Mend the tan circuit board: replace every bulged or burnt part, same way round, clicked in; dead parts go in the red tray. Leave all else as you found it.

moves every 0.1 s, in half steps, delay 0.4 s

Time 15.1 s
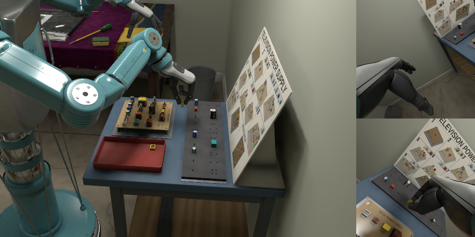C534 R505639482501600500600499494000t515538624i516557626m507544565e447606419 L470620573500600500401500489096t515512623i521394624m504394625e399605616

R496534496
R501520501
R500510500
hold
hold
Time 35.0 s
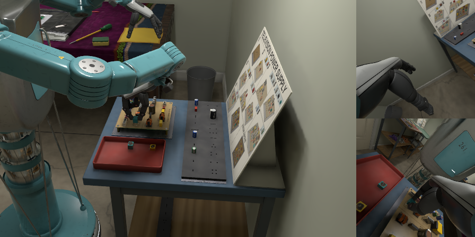C534 R471648473500600500400500506003t516535624i515561625m506545563e454591421 L470620573500600500401500489096t515512623i521394624m504394625e399605616

R501504501500496500500
R503510503500494500500
R501510501
R500506500500498500500
R500504500
R500504500t500508498i502491497
R503502500
hold
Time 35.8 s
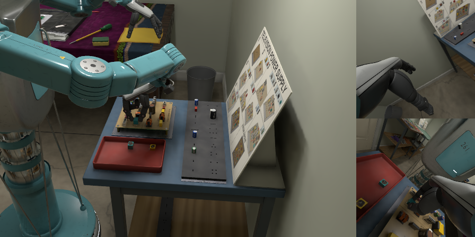C534 R472650473500600500400500503003t516535624i515561625m506545563e454592422 L470620573500600500401500489096t515512623i521394624m504394625e399605616

R504502499
hold
hold
R499502501
hold
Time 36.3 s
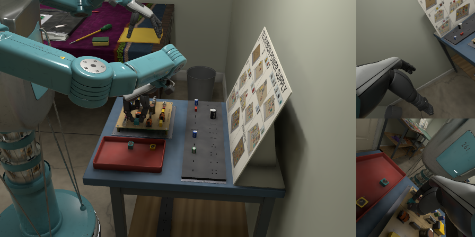C534 R472650473500600500400500502003t516535625i516560625m506545563e454592423 L470620573500600500401500489096t515512623i521394624m504394625e399605616

hold
hold
R500502500t501515495i502485495m500500501
R500506500t502524490i504477490
R500510500t502526489i504475489
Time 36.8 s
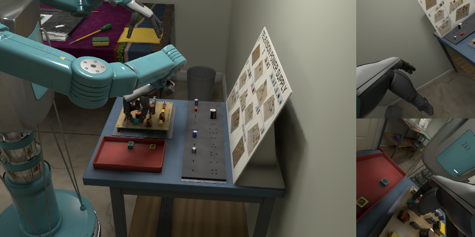C534 R472651473500600500400500502003t516535625i516560625m506545563e454592423 L470620573500600500401500489096t515512623i521394624m504394625e399605616

R500512500i505474489
R500514500m500500499
R500516500
R500516500
hold
hold
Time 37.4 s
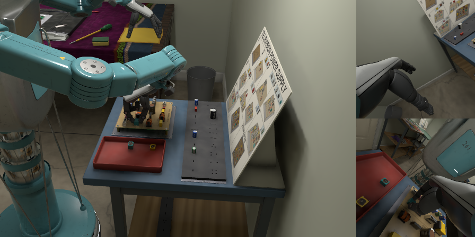C534 R472651473500600500400500503001t516536624i516560625m507545564e453593423 L469620573500600500401500489096t515512623i521394624m504394625e399605616

R500508500
R500504500t501519492i504480492
R500502500t500507498i501493498
R500500500t500499500i499500500
R500498500i499501500
R500496500t499499500i499502500
R500496500t500498500i500502500
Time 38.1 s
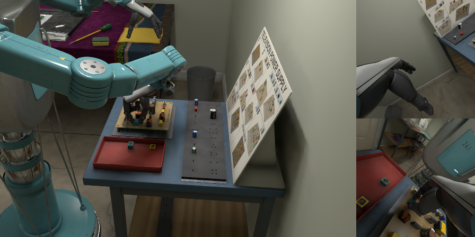C534 R472651473500600500400500502001t516536624i516560625m507545563e453593423 L469620573500600500401500489096t515512623i521394624m504394625e399605616

hold
hold
Rt500498500m500499503
Rt499498500m500499504
R500490500m500497506
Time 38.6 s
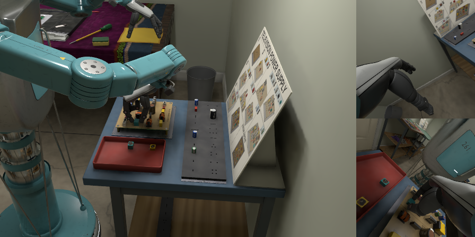C534 R472651473500600500400500503006t516533625i516563626m507545563e453592423 L470620573500600500401500489096t515512623i521394624m504394625e399605616

R500472500m500500507
R497460514500510500500t499501500i499498500m500500508
R489458535499526501500i500498500m500502505
R485470559499544501500m500500502e504492504
R479486579500558500500m500500501e501502504
R477498586501564501500e497512503
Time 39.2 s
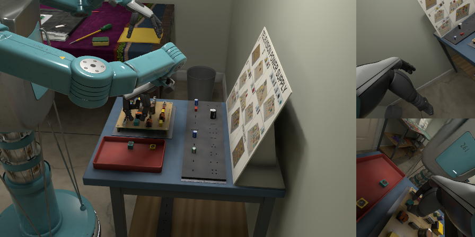C534 R472648473500600500400500503007t516531625i516564626m507542569e454591422 L470620573500600500401500489096t515512623i521394624m504394625e399605616

R477504586501564501500e494516503
R479504573503556500500e496514501
R483502555503542500500
R492504532501526499500
R497508514
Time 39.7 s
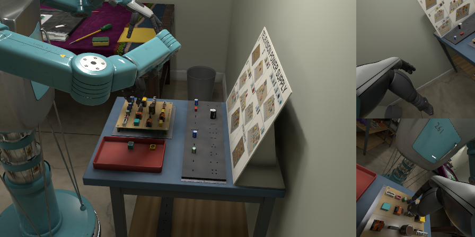C534 R468642489500600499409500542006t515532625i516562626m507543574e454591423 L470620573500600500401500489096t515512623i521394624m504394625e399605616

hold
R500504500501500501500
hold
hold
hold
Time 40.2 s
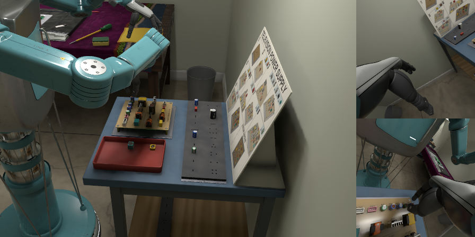C534 R464643501500600500428500569006t515532625i516562626m507543574e454593424 L470620573500600500401500489096t515512623i521394624m504394625e399605616

hold
R500508500
R497516500
R499528501
R500532500
R500528500
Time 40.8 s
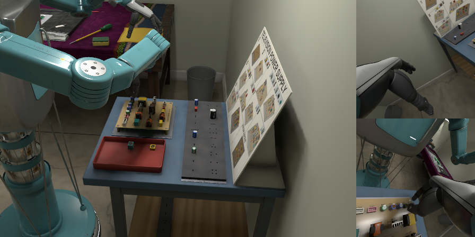C534 R464643501500600500428500569006t515532625i516562626m507543574e453593424 L470620573500600500401500489096t515512623i521394624m504394625e399605616

R500522500t500503500i500497500
R500514500t500506500i500494500
R501508499
Rt500500499i500494500
Rt501504498i501496498
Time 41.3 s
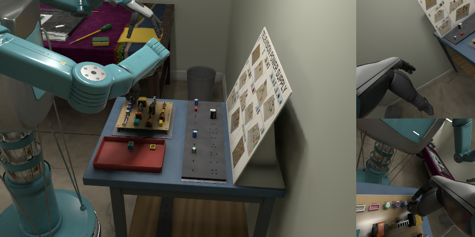C534 R464650501499600500428499569006t515532625i516562626m507543574e452597424 L470620573500600500401500489096t515512623i521394624m504394625e399605616

Rt501508498i501492497m500500498
R500502500t501511497i502490496m500500497
hold
R500498500m500500497
R499494499m500500497
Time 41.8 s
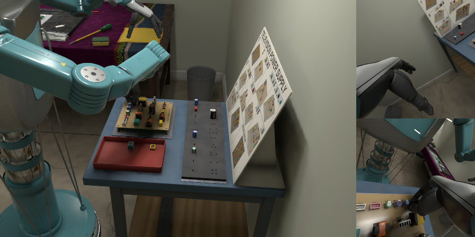C534 R464651501500600500428500569002t515534624i516558626m507543574e452597425 L469620573500600500401500489096t515512623i521394624m504394625e399605616

R499490499m500500497
R500490500
R500482500m500500497
R500468500
R505458487499504499500
R513456465499512499500m500500497e501472460
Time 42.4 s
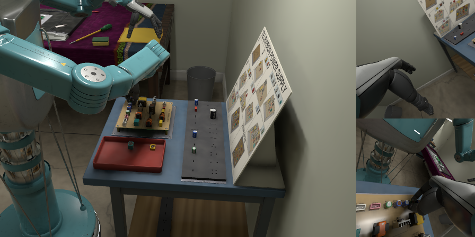C534 R464650501500600500428500569000t515535624i516558626m507543569e452597424 L470620573500600500401500489096t515512623i521394624m504394625e399605616

R522468440500520500500e492474433
R531484417500528500500
R536496405500532500500m500501498
R537500400501534501500
R535500400501534501500
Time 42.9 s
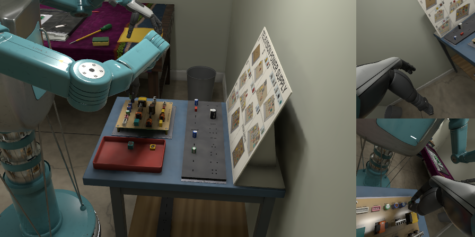C534 R465642498501600500430501572000t515535624i516558626m507544566e453593420 L470620573500600500401500489096t515512623i521394624m504394625e399605616

R536500402500534500500
R537500400499534501500
R537500400499534501500e459482443
R537502400499534499500e460482447
R536500402499534499500e461486454
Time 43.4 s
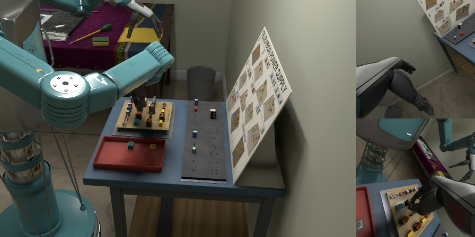C534 R474640473500600500454500589001t515535624i516558626m507545563e445591398 L470620573500600500401500489096t515512623i521394624m504394625e399605616

R532512412500530500500e467494465
R527530430500524500500
R518544455500514500500
R509544480499506499500t502509498
R502534496
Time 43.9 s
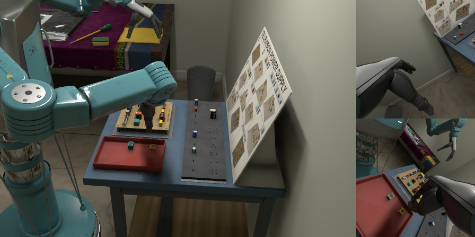C534 R484640447500600500484500599001t515535624i516558626m507545563e434587383 L469620573500600500401500489096t515512623i521394624m504394625e399605616

hold
hold
hold
R501500501
R501502501
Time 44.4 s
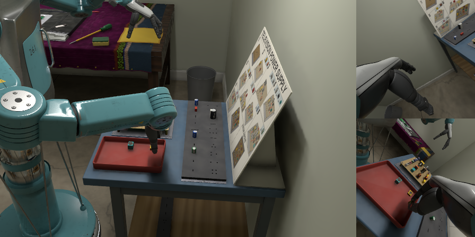C534 R488649437500600500495500600001t515535625i516558626m507545563e430590381 L470620573500600500401500489096t515512623i521394624m504394625e399605616

R500516500501500501500
R500528500
R500528500
R500520500t501507498i501492498
R500512500t500502499i500497499
R500506500t500499500i500501500
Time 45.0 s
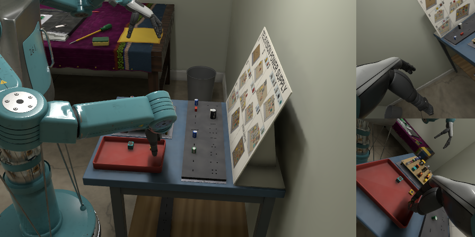C534 R488652437500600500495500600001t515535625i516558626m507545563e431590382 L470620573500600500401500489096t515512623i521394624m504394625e399605616

R500504500t500499500i500501500
Rt500498500i500502500
Rt500498500i500502500
Rt500494500i499506500m500500502
Rt500494500i499507500
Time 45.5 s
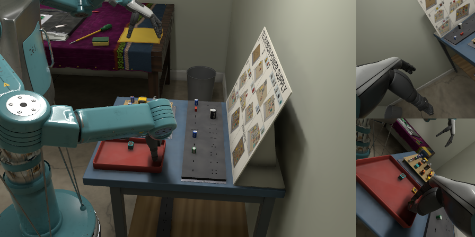C534 R488656437500600500495500600003t515534625i516559626m507545563e431592383 L470620573500600500401500489096t515512623i521394624m504394625e399605616

Rm500499507
R500488500m500499504
R500468500m499499507
R510450502500508500500t500506499i500494499m499500506
R525442506500522500500t501510498i501490498m500500503
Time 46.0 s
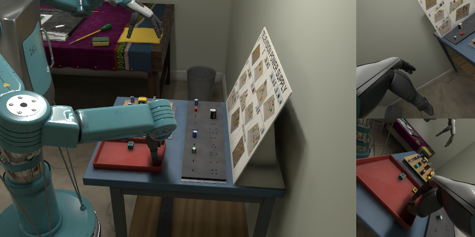C534 R488656437500600500495500600012t515528625i515565626m507545564e431593383 L470620573500600500401500489096t515512623i521394624m504394625e399605616

R549452514500540500500t500503499i500496499m500501503e517478506
R577476520500558500500t501504499i501496499m500501500e525484518
R590494525500568500500t500497501i500503501m500500502
R590500525500572500500
R577500520500562500500
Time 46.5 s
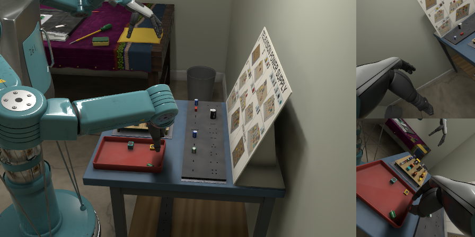C534 R492646438500600500506500600004t515533624i516560625m506543573e431589381 L470620573500600500401500489096t515512623i521394624m504394625e399605616

R559500515501546499500
R537502509500530497500
R515506505
R503508500
hold
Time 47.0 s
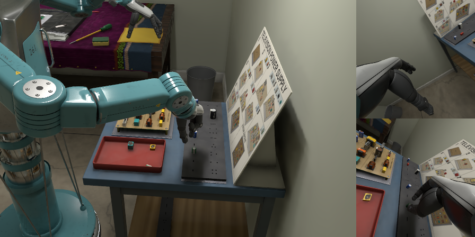C534 R513644443499600500559501581007t515531624i516563626m507543574e438587388 L470620573500600500401500489096t515512623i521394624m504394625e399605616

hold
hold
hold
hold
R500516500
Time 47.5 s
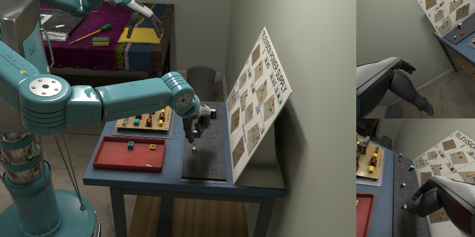C534 R516645444500600500566500575007t515531624i516563626m507543574e440588390 L470620573500600500401500489096t515512623i521394624m504394625e399605616

R500530500
R500538500
R500536500
R499530501
R499522501t500503500i500497500
R500514500t500505500i500495500
R501506499i500494500
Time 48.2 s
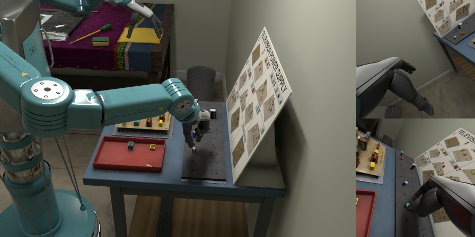C534 R516650444500600500566500575007t515531624i516563626m507543574e440590391 L470620573500600500401500489096t515512623i521394624m504394625e399605616

R500502500t500505500i501494500
Rt500502499i501497499
Rt500506498i501494497m500500498
Rt500510496i501490496m500500497
Rt501511496
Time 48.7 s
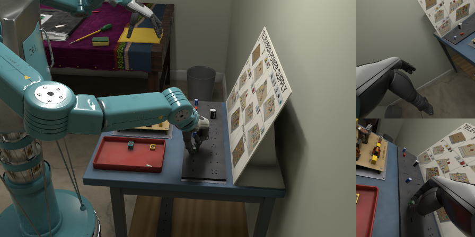C534 R516655444500600500566500575002t515534625i516559626m507543574e440592392 L470620573500600500401500489096t515512623i521394624m504394625e399605616

R500490500t501510497m500500497
R500472500m500500497
R500452500i502490496m500500497
R499440501500502500500m500500497e502468487
R487442515500514500500
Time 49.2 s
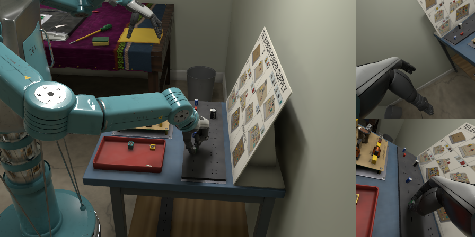C534 R516655444500600500566500575000t515535624i516558625m507543572e440592392 L470620573500600500401500489096t515512623i521394624m504394625e399605616

R465454539499530501500i501490497m500500497
R444474560499546501500e489490486
R433490572499556501500m500500497e496514501
R430498578501562501500
R430498581503564500500m500501497
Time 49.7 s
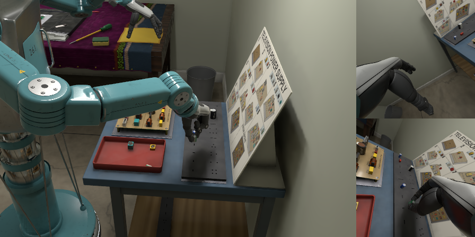C534 R515643445500600500569500572000t515535624i516558625m507544568e439586389 L470620573500600500401500489096t515512623i521394624m504394625e399605616

R429498582501566499500
R426500582500566500500
R426500582500566500500e550524604
R426500582499566501500e548522623
R426500582499566501500e540520637
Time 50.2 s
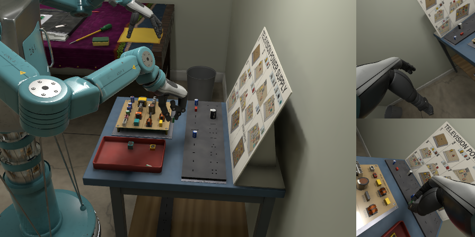C534 R498640464499600500595501531001t515535624i516558625m507544564e440589391 L470620573500600500401500489096t515512623i521394624m504394625e399605616

R425502583499566501500e538488644
R428506581499562501500e537440642
R435514571497558500500e523430633
R452524551497546500500e506450605
R475536526499524501500e500474558
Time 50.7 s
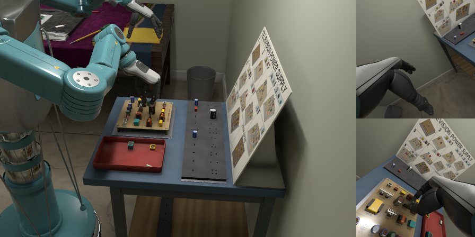C534 R479640485500600501596501472001t515535624i516558625m507545563e451596419 L470620573500600500401500489096t515512623i521394624m504394625e399605616

R493536507e500486523
R500524500e501490507
R501510501e501490501
hold
hold
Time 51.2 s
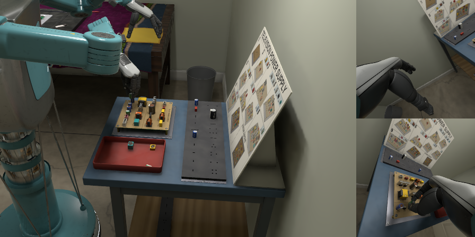C534 R464645501501600499575499434001t515535624i516558625m507545563e456584448 L469620573500600500401500489096t515512623i521394624m504394625e399605616

hold
hold
hold
R500506497
R499510496500502500500
R499510496
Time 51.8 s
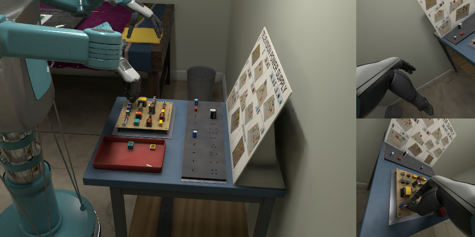C534 R464648501500600500575500434001t515535624i516558625m507545563e456583449 L470620573500600500401500489096t515512623i521394624m504394625e399605616

R501506499
R500504500
hold
R499502501
R499502501
R497502503
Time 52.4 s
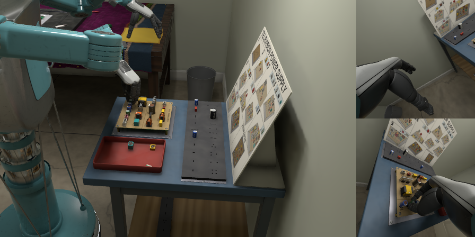C534 R464650500500600500574500433001t515535624i516558625m507545563e456584448 L470620573500600500401500489096t515512623i521394624m504394625e399605616

Rt502508498i501492498
Rt502509497i501491497
R501502499t502510497
Ri502490496
hold
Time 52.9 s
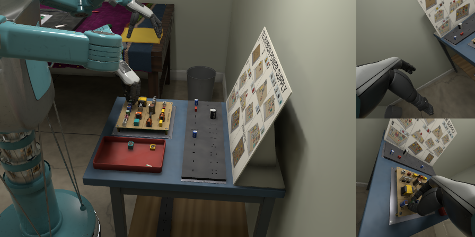C534 R464650500500600500574500433001t515535624i516558625m507545563e456584449 L470620573500600500401500489096t515512623i521394624m504394625e399605616

hold
hold
R501504499
hold
hold
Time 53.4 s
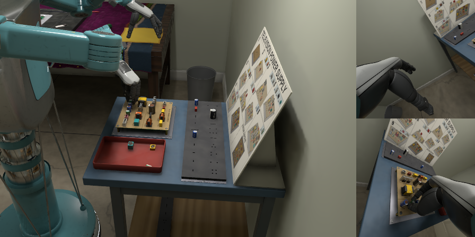C534 R464650500500600500574500433001t516535624i516558625m507545563e456584449 L469620573500600500401500489096t515512623i521394624m504394625e399605616

R500500500500498500500
R500498500
R503496500
R504496499t501506498i501494498
Rt501504499i500496499m500500501
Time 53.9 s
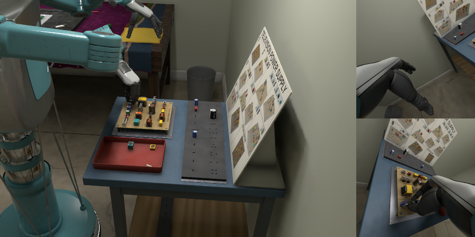C534 R464650500500600500575500433001t516535624i516558625m507545563e456584449 L469620573500600500401500489096t515512623i521394624m504394625e399605616

R501504499m500500502
Rm500499503
R500504500t500504499
R497502503
R496502504
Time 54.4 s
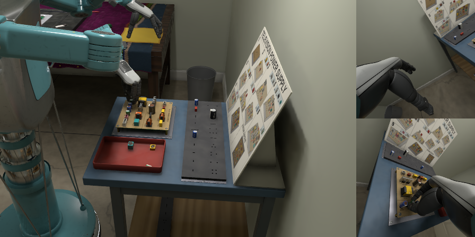C534 R464650500500600500575500434002t516535624i516558625m507545563e456584448 L470620573500600500401500489096t515512623i521394624m504394625e399605616

R496502504t500505498i501494498
R497502503t500506498i501493498
R500502500t500507498i501492498m500501499
R501502499t500508498m500501498
R501502499t501509498i502491497
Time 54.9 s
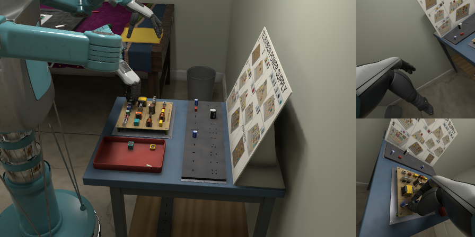C534 R464650501500600500575500434001t516535624i516559625m507544566e456584449 L470620573500600500401500489096t515512623i521394624m504394625e399605616

Ri502490497m500500498
R501500499
Rt500510497
hold
R500502500t501516494i502484494m500500501
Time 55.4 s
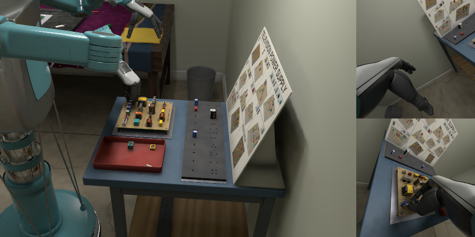C534 R464651501500600500575500434001t516535624i516558626m507545564e456585449 L470620573500600500401500489096t515512623i521394624m504394625e399605616

R500504500t502525490i504476489
R500508500t502525489i504476488
R500512500t502526489i505474488m500501499
R499514499
R499516499
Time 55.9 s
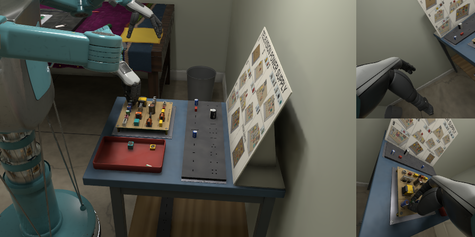C534 R464651501500600500575500434000t516536624i516557626m507545563e456585449 L470620573500600500401500489096t515512623i521394624m504394625e399605616

hold
R500516497
hold
hold
R500510497
